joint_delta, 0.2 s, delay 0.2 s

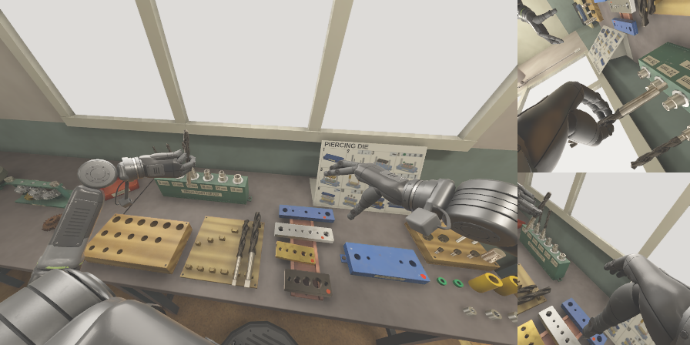R joints 85 57 -80 128 -116 36 -138, 419 -51 303, 18 45 -88, 66 60 44, 96, tips 15 -12 123, 21 106 124, 4 106 125, -13 107 122, -28 104 102. L joints -14 44 42 118 97 -60 -120, 417 430 279, 96 13 -23, -11 99 8, 11, tips 15 -33 124, 24 -60 126, 7 -60 125, -10 -43 56, -22 -41 51. Torso joints 374. Base. Head 21 41. Camera 70 32 626, 70 28 -65, 36 -93 0

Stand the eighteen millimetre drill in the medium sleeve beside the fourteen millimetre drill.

R501501500500501500500500 L620447377410477627375489t502478492i498512496m499511495r500500500l501500501 B500500500 E500500
